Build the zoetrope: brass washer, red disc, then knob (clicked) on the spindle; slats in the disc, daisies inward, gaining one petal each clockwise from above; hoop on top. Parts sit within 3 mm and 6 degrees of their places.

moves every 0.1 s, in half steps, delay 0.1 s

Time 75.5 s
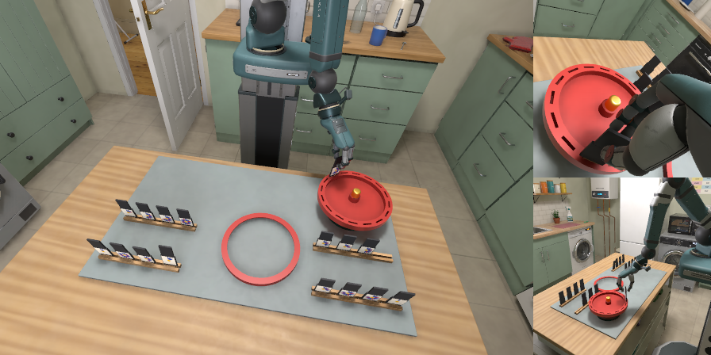C546 R562630395513599504533500406018t515530624i521563626m504564625e531493438

R488460498500502502500
R472464493500504502500
R443476484498508504500
R415486479496512508500
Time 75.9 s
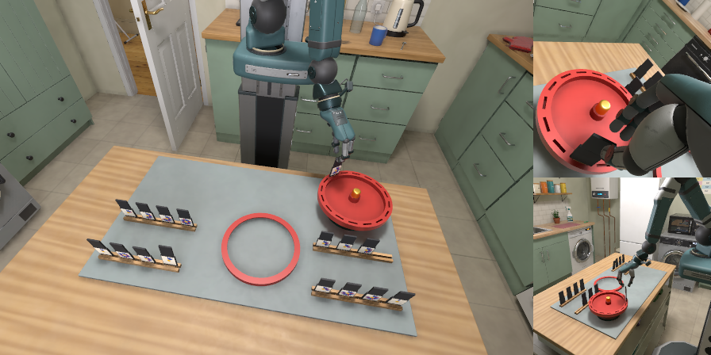C546 R559623395512599504531500405018t515530624i521563626m504564625e527488444

R397494473494514508500
R389500472494516510500
R385506470496518510500
R385508470496518510500
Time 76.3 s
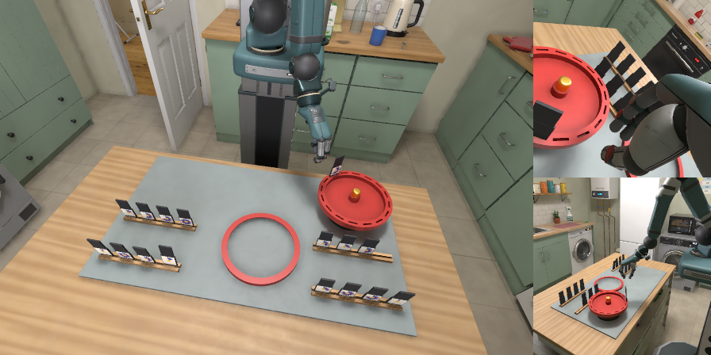C546 R539621390507600499522498402018t515531624i521563626m504564625e518486444

R383508470496518512500
R383508470496516512500
R383510470498516512500
R383510470498516512500
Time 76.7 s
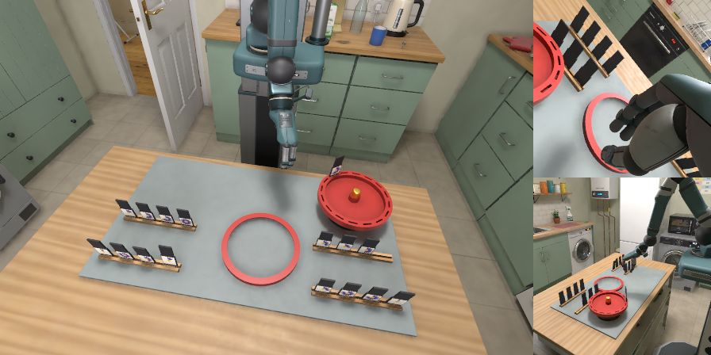C546 R516623384499600497509497400018t515531624i521563626m504564625e508487440

R381508470498516512500
R381508470498514512500
R383508470500514512500
R383510472500512512500
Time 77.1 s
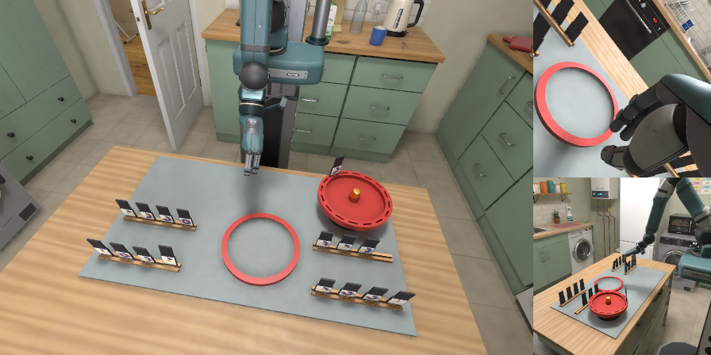C546 R490625377490599497497496400018t515531624i521563626m504564625e495490436

R383510472500512512500
R383508472500510512500
R383508470502508512500
R383510472502508512500
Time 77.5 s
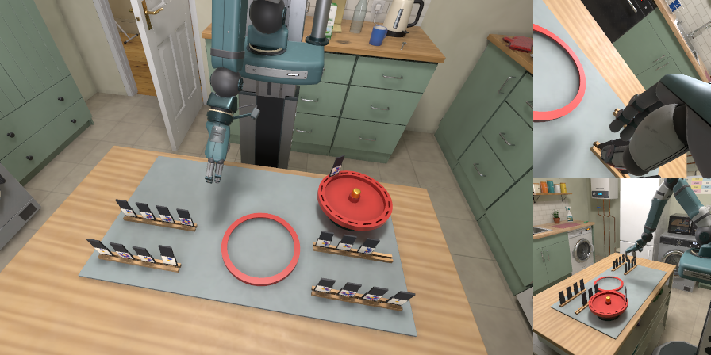C546 R466626371482598499490497401018t515531624i521563626m504564625e485495433

R383510472502506512500
R385510472502504512500
R387512472502504512500
R389518472502504512500
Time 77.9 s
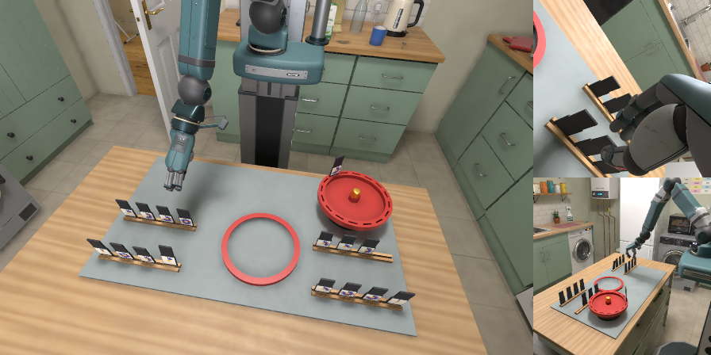C546 R445628365475597502486498401018t515531624i521563626m504564625e477499431

R401522475502502510500
R417526481502502508500
R448530488502500506500
R476530495
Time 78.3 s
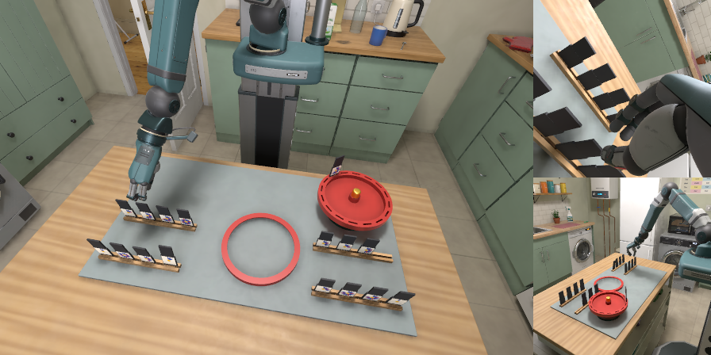C546 R425633360469595505484500401018t515531624i521563626m504564625e468508428

R494520498
hold
hold
hold
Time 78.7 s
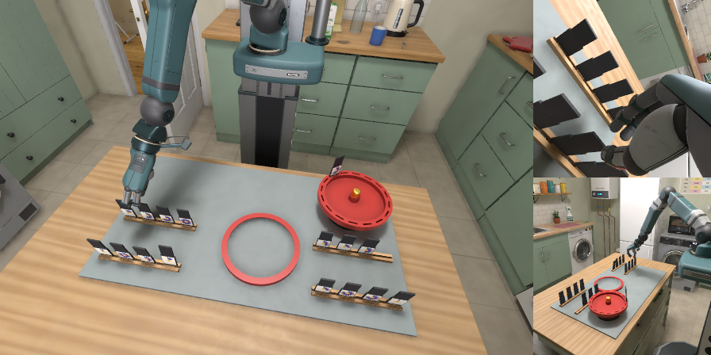C546 R422637359468594505484500401018t515531624i521563626m504564625e466512426

R500510500500498502500
R502522500
R502532500500498502500
R500536498t500504500i500494500m500495500
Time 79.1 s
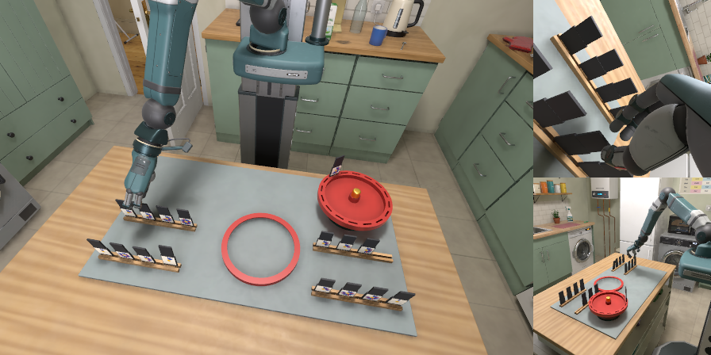C546 R422641359466594505485500401018t515531624i521563626m504564625e465515424

R500534500
R502526500i500493500m500494500
R502514500t500504500i500493499m500494499
Ri500493500m500494500
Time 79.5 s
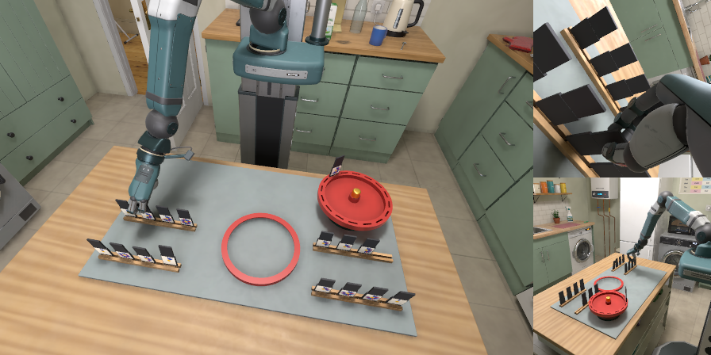C546 R422646359466594505486500401007t515535624i521556626m504557625e464519422

R500500500t500504500m500495500
R500496500t500504500m500495500
R500482500t500502499i499496498m500500499
R502468502t500506498i499494498m500499499
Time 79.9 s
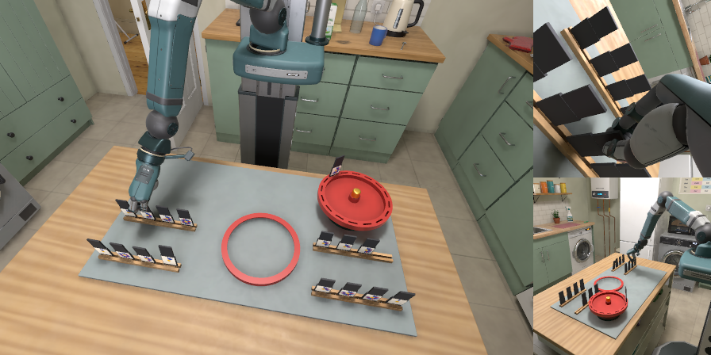C546 R422646359466594505486500401001t515536625i522553626m504553626e464519423

R520460505500498500500t501510496i499492497m501499498
R544460511500494500500t501511496i499494497
R573460518500490500500t501511497i499493497m500496499
R593464525500486500500m500496499
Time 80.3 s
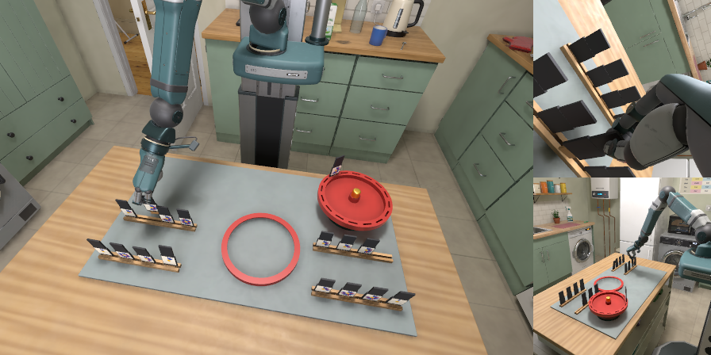C546 R430637361466594503490499401000t515537624i521551625m504554625e469509426

R605470529500484500500i500492497
R611474526500482500500
R613476526500482500500
R613476526500480500500
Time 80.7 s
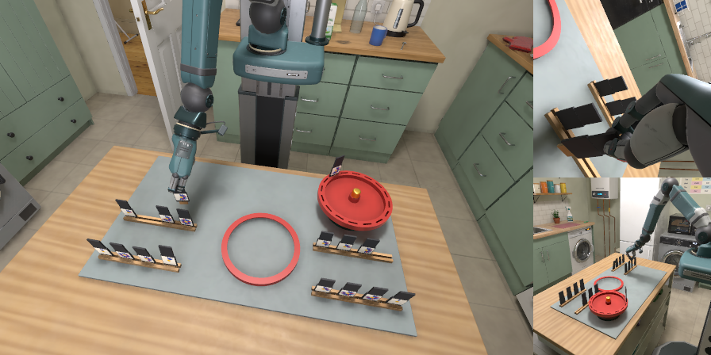C546 R453630367465594498503499400000t515537624i522551626m504553625e480500429

R613478528500478498500
R615480528500478498500
R615478526498476498500
R615478526500476498500
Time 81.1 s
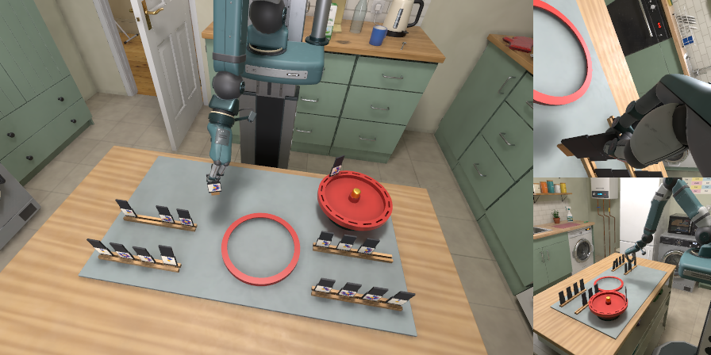C546 R473626372466594492517498401000t515537624i522551626m504553625e489494432

R615478528500474498500
R617478528500472498500
R617478526500472498500
R617478526500470498500
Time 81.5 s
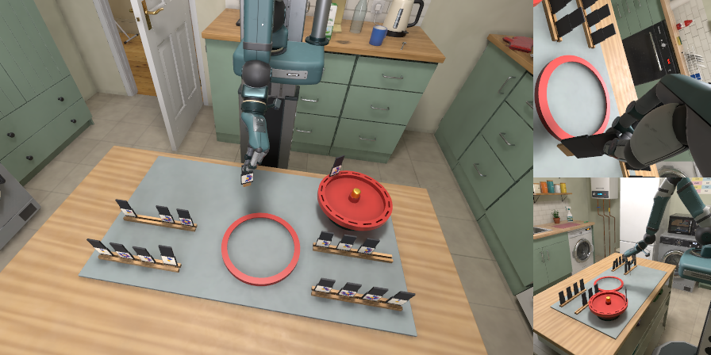C546 R497621378468594486535497406000t515537624i522551626m504553625e500488438

R617480528498470498500
R617480528498468498500t502510496
R617480528500468498500
R619480528500468498500
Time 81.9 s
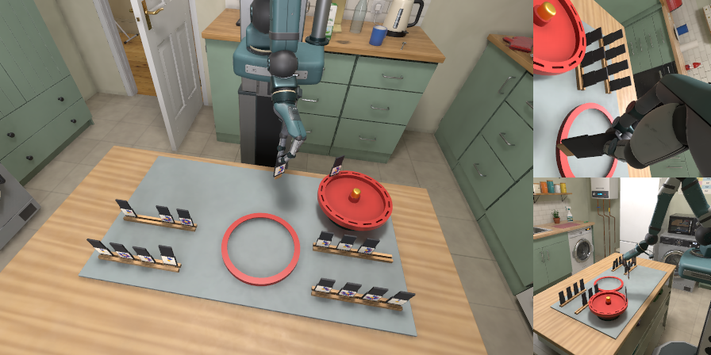C546 R520617383472594478555496416000t515537624i522551626m504553625e510485444

R619482530500468498500
R617486530500468498500
R607494527500472498500
R591504523500476498500
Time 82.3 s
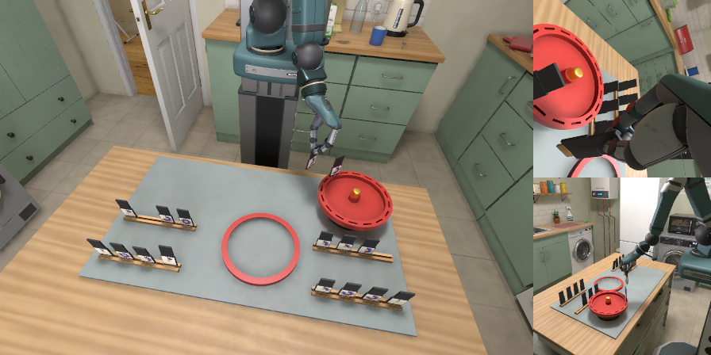C546 R545613389479593471573496432000t515537624i522551626m504553625e520482451

R560524514500486498500
R532542507500494498500
R514548504
R506542502
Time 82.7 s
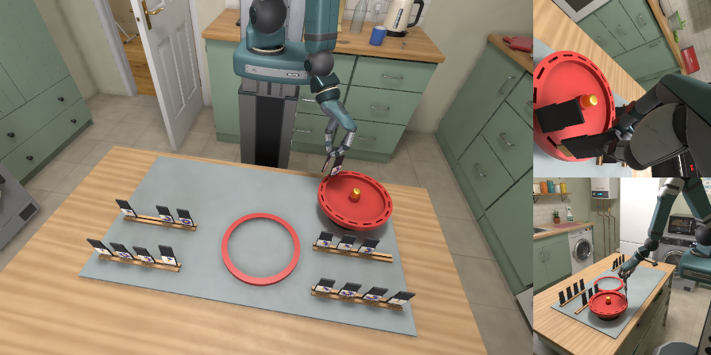C546 R553619391481594470578495437000t515537624i522551626m504553625e525485447

R502524502
R502508502500500500500
hold
R500500500
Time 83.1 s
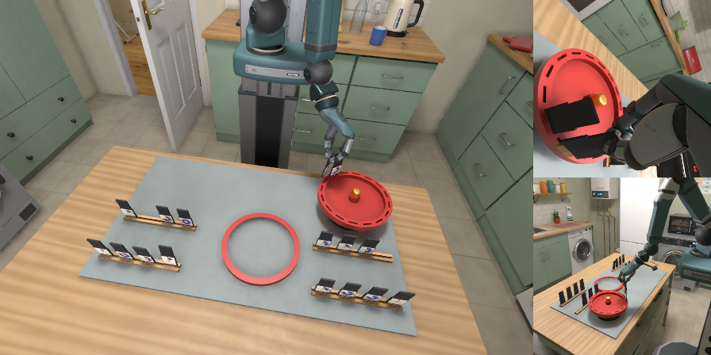C546 R554624391482594470578495437000t515537624i522551626m504553625e528489442

hold
R502502500494502494500
R506502502488504488500
R504504502490502490500
R502506500
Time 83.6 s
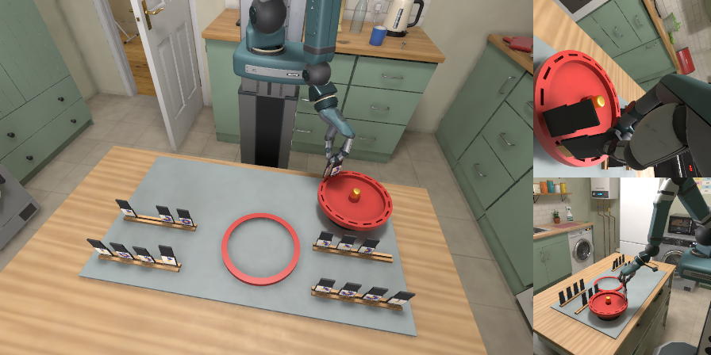C546 R554624391485593467577489437000t515537624i522551626m504553625e529491441

R500510500
R500510500
R500510500
R500510500
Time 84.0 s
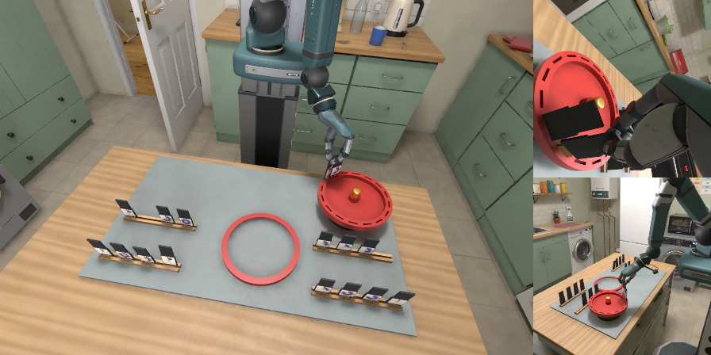C546 R555626391487593465576487437000t515537624i522551626m504553625e530493438

hold
hold
hold
R500506500502502500500
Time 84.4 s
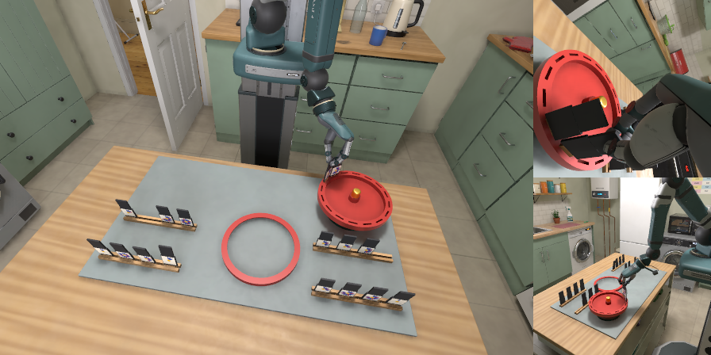C546 R555627391487593465576487437000t515537624i522551626m504553625e530494437

R500512500502502498500
R502508502504504496500t503511497i499493498m500496498
R506502506508506496500
R508498510512508494500
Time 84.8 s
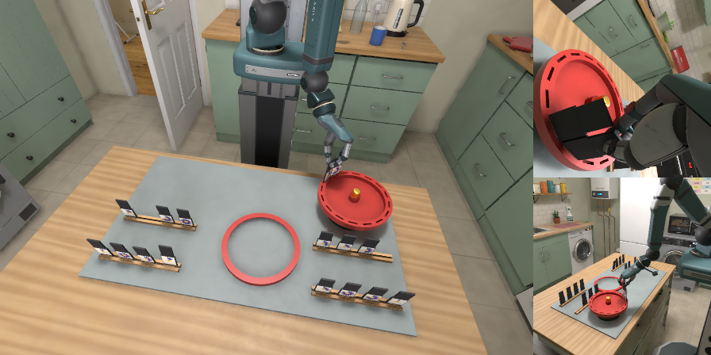C546 R555629391488594467575487435000t516537624i522551626m504553625e531495436

R512498510514512490500
R516498509518516485500
R518498511519520483500
R518498513519522483500
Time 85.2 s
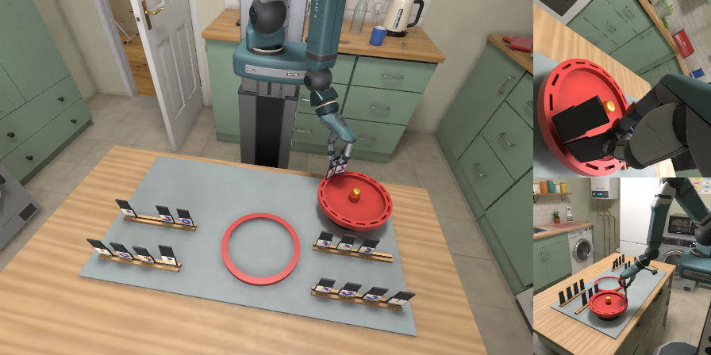C546 R558629393493597479567489426000t516537624i522551626m504552625e531493438

R520500511519522481500
R524500511517522481500
R524500509517522481500t501511496m500499499
R526500509515524480500
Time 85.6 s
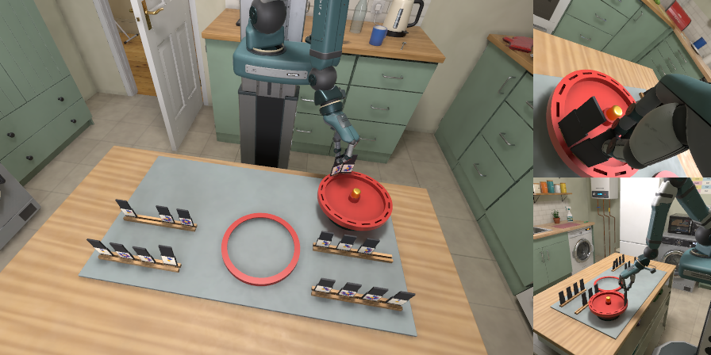C546 R563629396503600493552492415000t517537624i522551626m504551624e532493440

R526500507515524480500
R526500505513524480500
R524500505513524478500
R524502503511524478500
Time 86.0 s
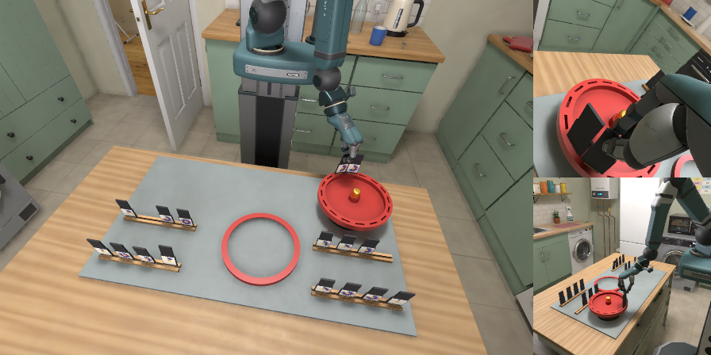C546 R569629398520598502533495406000t517537624i522552626m504552624e534494440

R526502501509522476500t499510497i499492497m500499500
R526502501509522476500
R524502499509522476500
R522502497507522476500
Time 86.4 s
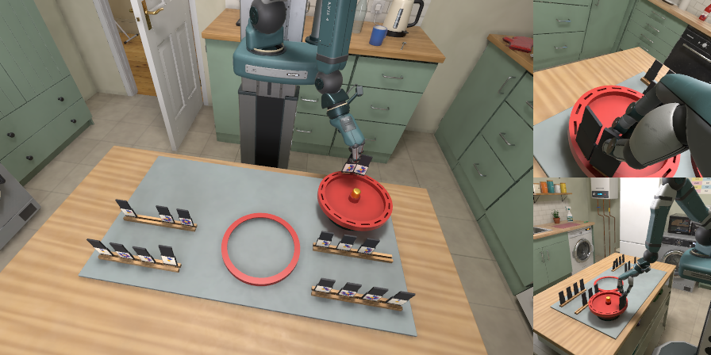C546 R575629398537593504516498401000t517538624i522553626m504551624e537496439

R518502497505520476500
R514502498503516480500
R512502498501512484500
R510502500502508488500
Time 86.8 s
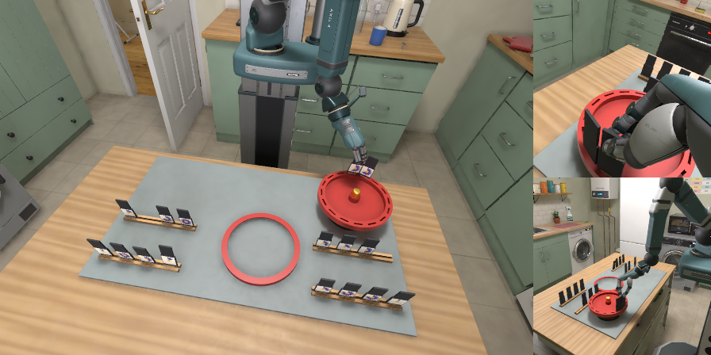C546 R579629397551586501503499400000t517537624i522553626m504551624e540499437

R506502500502506492500t499508497i499492497
R504500500t500503499i500497499
Rt500499500i500501500m500501500
Rt500497500i500503500m500504500
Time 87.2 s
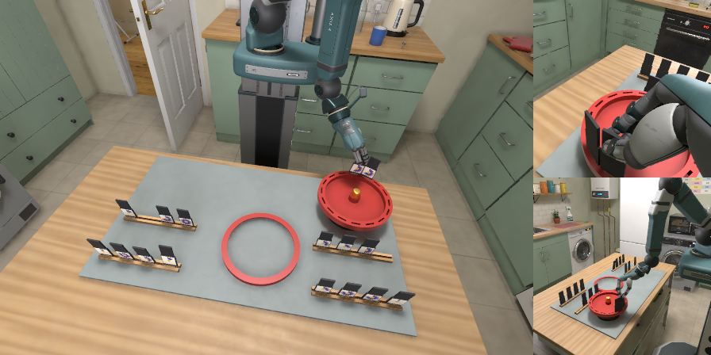C546 R579629397554584500500500400001t517536624i522554627m504551624e540500436

Rt500495500i500505500m500506500
Rt499489500i500515499m500512501
Rt499492500i499512499
Rt499497500i499507499
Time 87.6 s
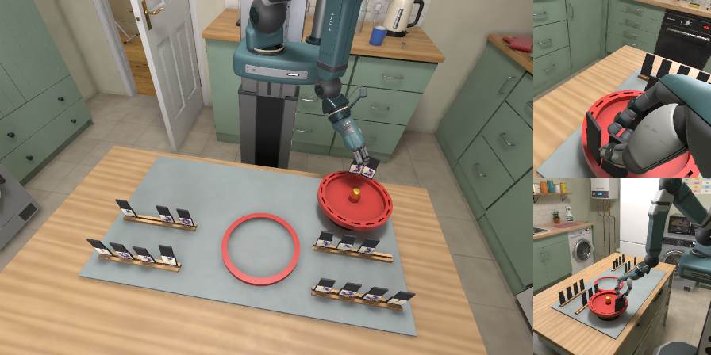C546 R580629397554584500501500400017t516529624i522562626m504560625e540500436

Rt499501500m500503500
Ri500498500
Rm500501500
hold
hold
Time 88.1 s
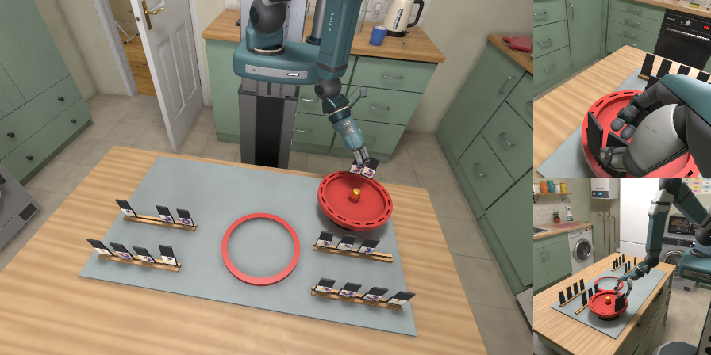C546 R580629397554584500501500400021t515528624i521565625m504565625e540500436

R500482500
R500466498
R498460490500502500500
R497466476500504500500
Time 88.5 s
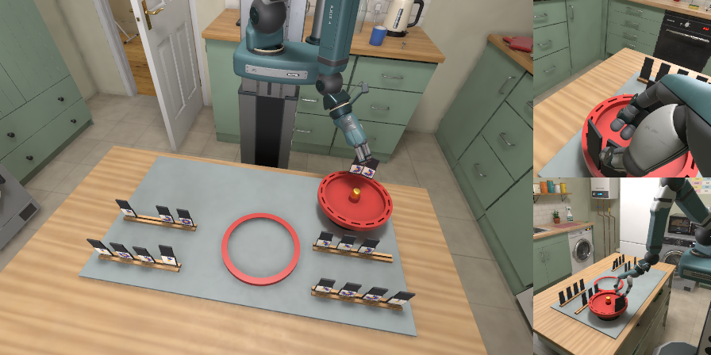C546 R579624396554584500500500400021t515529624i521564625m504565625e537495440

R496480446500506502500t500505499i500497499m500499500
R493494420500508504500t500501500i500499500m500501500
R491504402500510504500t500504499i500498499m500499499
R489510398500510504500t500506498i500496499m500498499
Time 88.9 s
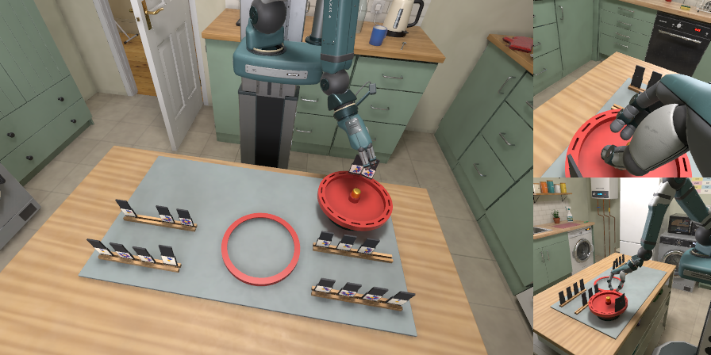C546 R579621384552585498495500400018t515531624i521563625m504565625e535494439

R489512412500508504500t501509497i500494498m500496499
R490510430500506504500t501507498
R490508450498504502500
R491506458498504502500t499494502i500504502m500502501
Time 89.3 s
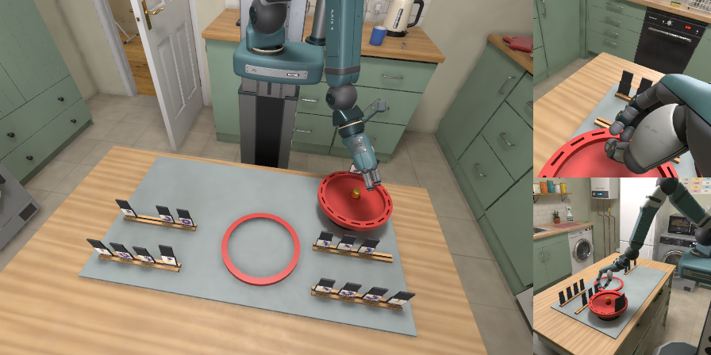C546 R577624367550587495490500401006t516539621i521557623m504561624e533500432

R490510448500504502500t499491503i500506502
R492514428500506504500
R491522408500506504500
R489526398500506504500
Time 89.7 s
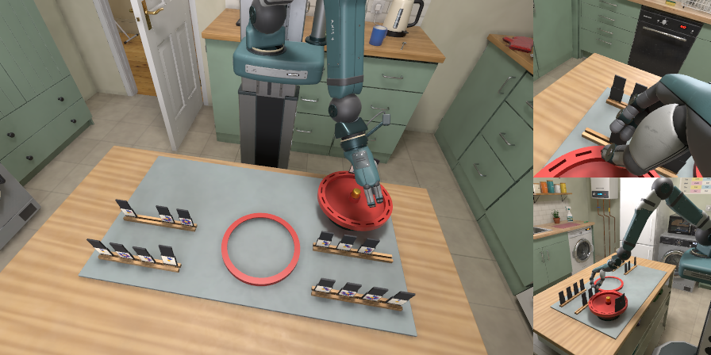C546 R576626354548588494487500401017t515531624i521563625m504563625e533504427

R487530406500504504500
R488534422498504504500
R492534452
R495532480
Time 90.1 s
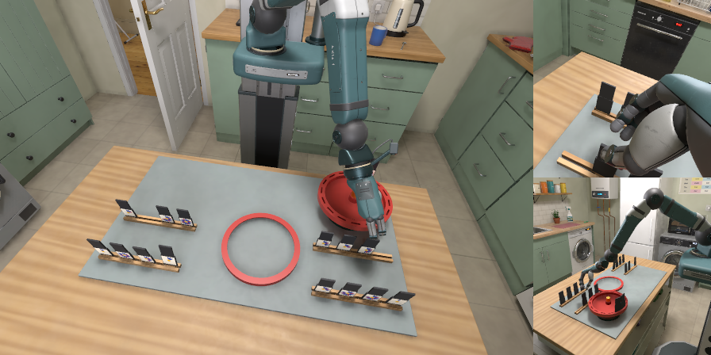C546 R574634336545589493484500401018t515530624i521563625m504563625e532518417

R496518496
R496506500
hold
hold
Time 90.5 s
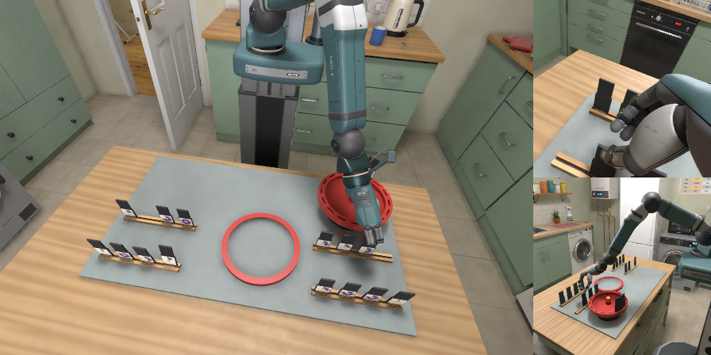C546 R574637335545589492484500401018t515530624i521563625m504563625e533520416

R502510500
R504522498
R504532498
R502534500t500506500i500496500m500496500
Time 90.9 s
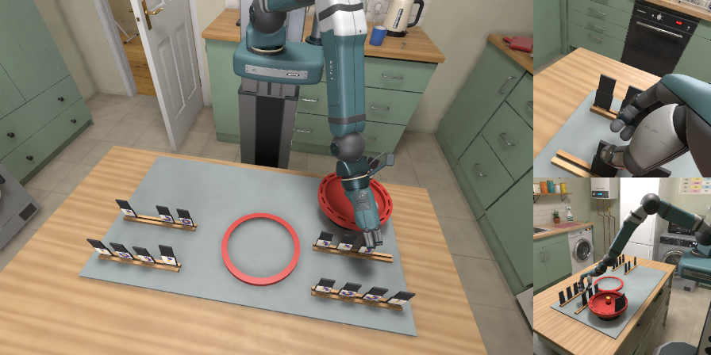C546 R574641335545589492484500401018t515530624i521563625m504563625e533523414

R498532502
R498524500i500496500m500496500
R500514498500500500500t500505500i500496500m500496500
R500504500t500505500i500496500m500496500
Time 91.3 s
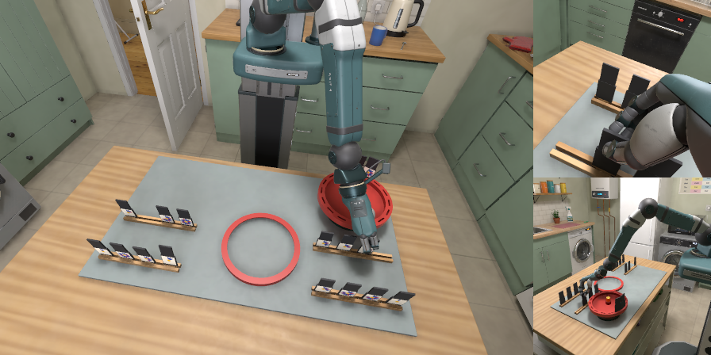C546 R574646335545589492484500401009t515536624i521559625m504559625e534527413

Ri500495500m500496500
R498496500t500505500i500495500m500495500
R500484500t500500499i500498500m500495500
R500464500t500503499m501500500
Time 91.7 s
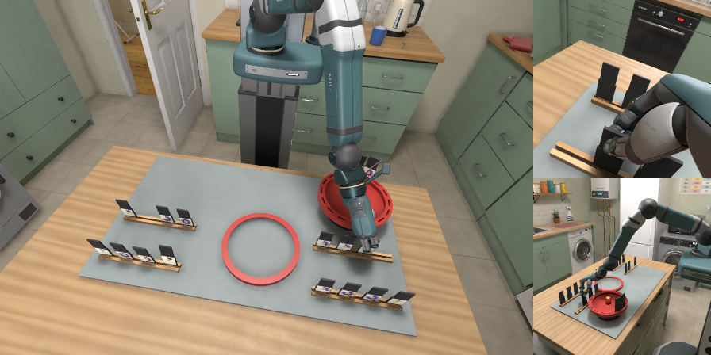C546 R574645335545589493484500401001t515539625i521555626m504554626e534526413

R500436506t500508497i500496498m500500499
R499416516500498502500t501512497i500494498m500500499
R497408534500496502500t501513496i499493497m500497498
R496412552500496502500t501511496
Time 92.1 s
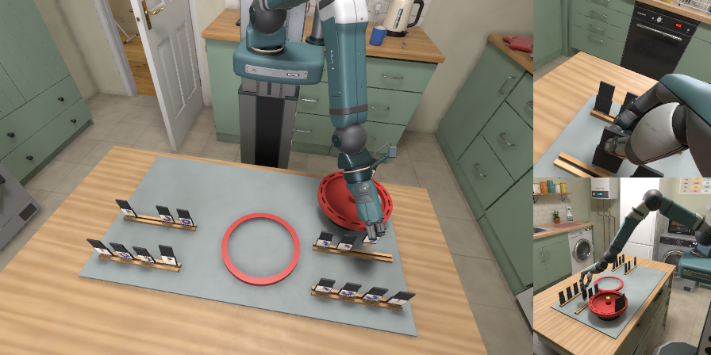C546 R574631337545589493485499401000t515540624i522555626m504556625e532517417

R494426572500494502500m500495498
R493440586500492502500m500496498
R493456594500492502500
R495470592500492502500
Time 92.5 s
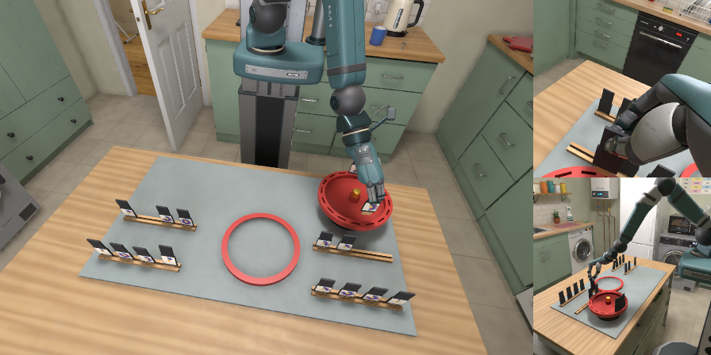C546 R572616355544590494490498401000t515540624i520555625m504555625e529497432

R496484576500492502500
R498492556500494502500
R499496544
R499498544500496500500
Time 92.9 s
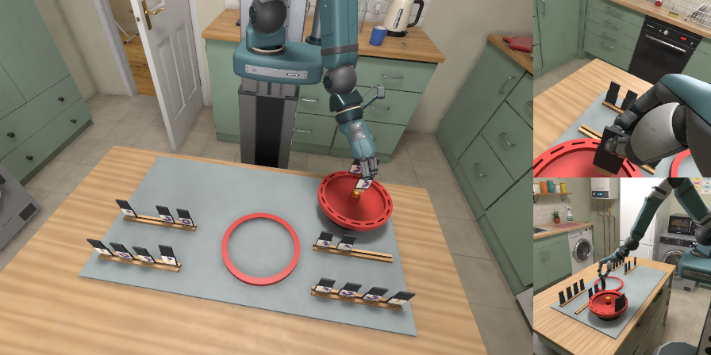C546 R571613368543590495494498400000t515540624i520555625m504555625e527491439

R498496562500492502500
R495494582500490502500
R493496598500488502500
R491500602498488502500
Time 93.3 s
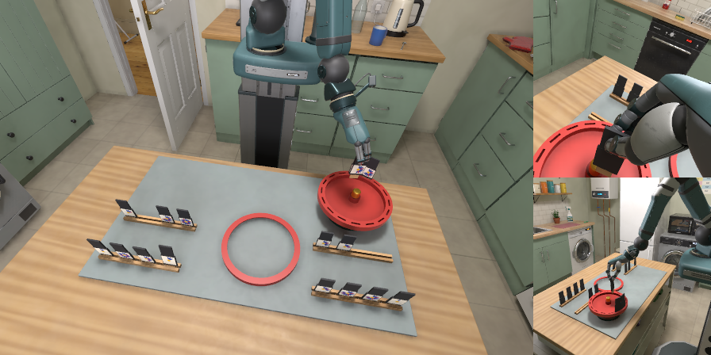C546 R570612382543590497499497400000t515540624i520555625m504555625e527488444

R493508590498488500500
R496516572498490500500
R501532544
R503546518498496498500
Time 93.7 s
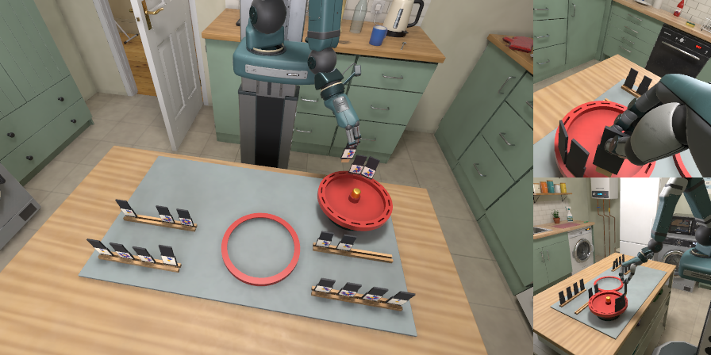C546 R568614399542591498507495400000t515540624i520555625m504555625e527485449

R502546504
R502538502498500498500
R500522502
hold
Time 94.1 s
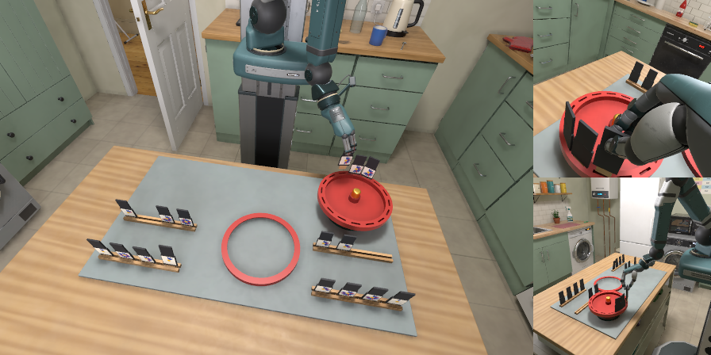C546 R568623400543590498508494401000t515540624i520555625m504555625e532491442

hold
hold
R502502498496498498500
R504506498492498496500
R504508498494498498500
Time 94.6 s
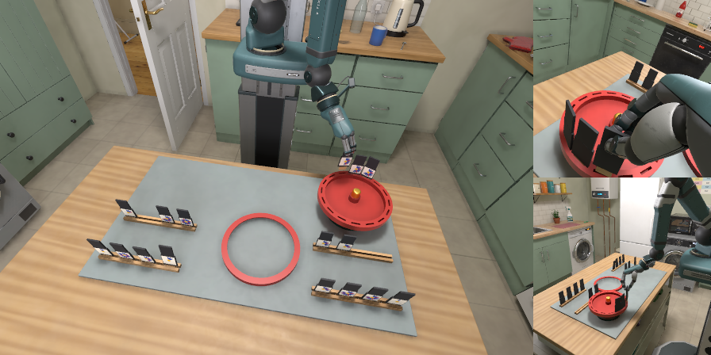C546 R568624400544590496508492401000t515540624i520555625m504555625e533493440

R502506500
R500508500
R498510500
R500512500
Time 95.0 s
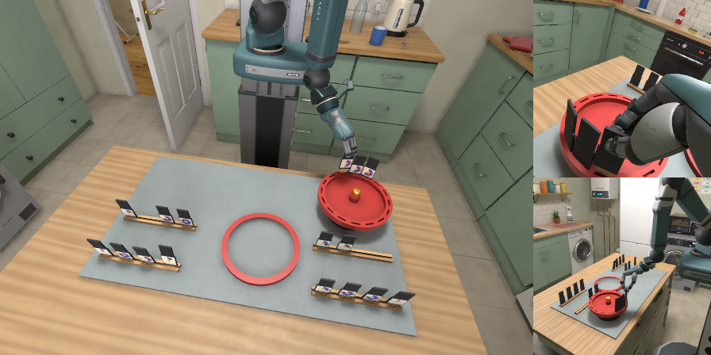C546 R569625400544589494509489401000t515540624i520555625m504555625e535495438

R500510500
R500510500
R498510500
hold
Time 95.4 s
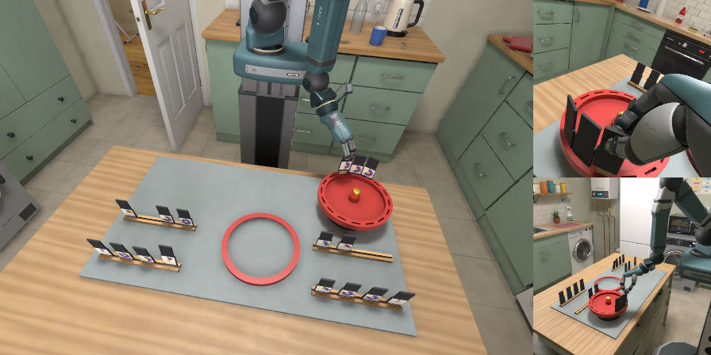C546 R569628400544589494509489401000t515540624i520555625m504555625e536497436

R500502500
hold
hold
R500508498
